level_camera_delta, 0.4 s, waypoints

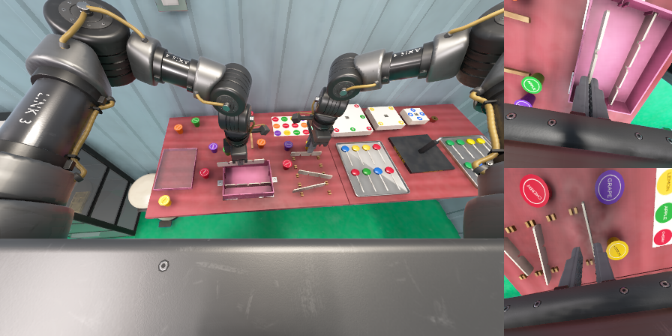R 224 531 405, -1 100 -1, -3 1 100, 18. L -43 516 331, 0 100 0, 10 0 -99, 2. Base. Head 0 60. Camera 597, 0 86 50, 100 0 0

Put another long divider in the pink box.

R506501505501499498500 L523506477500503499498 B500500500
